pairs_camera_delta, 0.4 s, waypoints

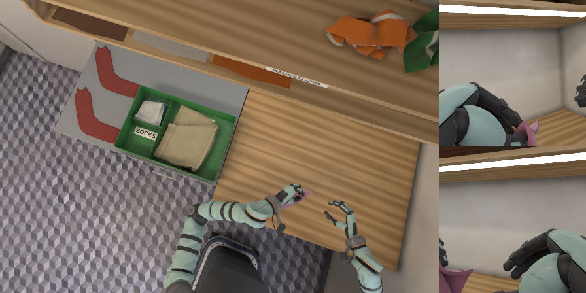R 400 228 929, -63 -39 68, 39 -91 -16, 26, tips 12 20 104, 18 59 105, 3 58 105. L 298 182 943, 74 21 63, -39 91 16, 3, tips 12 -31 105, 18 -48 105, 3 -46 105. Base. Camera 2073, 0 -21 -98

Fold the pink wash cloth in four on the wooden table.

R: grip=+1 thumb thumb_x=+0 thumb_y=+0 thumb_z=+0 index index_x=+0 index_y=+0 index_z=+0 middle middle_x=+0 middle_y=+0 middle_z=+0 | L: position x=+0 y=+0 z=+0 rotation rx=-0.1 ry=+0.0 rz=+0.0 grip=-3 thumb thumb_x=+1 thumb_y=-2 thumb_z=-1 index index_x=+0 index_y=+1 index_z=+0 middle middle_x=+0 middle_y=+0 middle_z=+0
